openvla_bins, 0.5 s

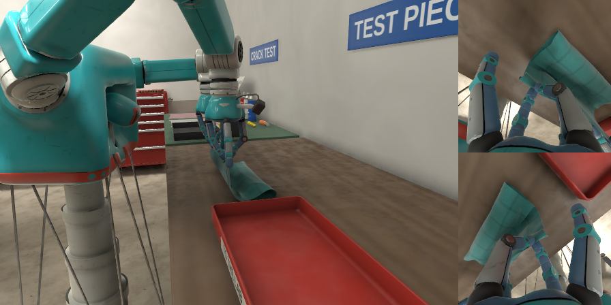R -7 4 699, 2 97 22, -99 4 -9, 0, tips 0 -10 121, 75 0 122, 0 3 124, -82 0 119. L -49 -38 912, 2 97 23, 100 -4 8, 0, tips 0 9 122, 75 0 122, 0 -2 125, -76 0 122. Base. Camera 267, -3 -97 -23

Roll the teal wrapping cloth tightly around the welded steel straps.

197 121 140 128 128 128 0 128 128 128 128 128 128 128 128 128 128 128 128 192 121 139 128 128 128 0 128 128 128 128 128 128 128 128 128 128 128 128 128 128 128
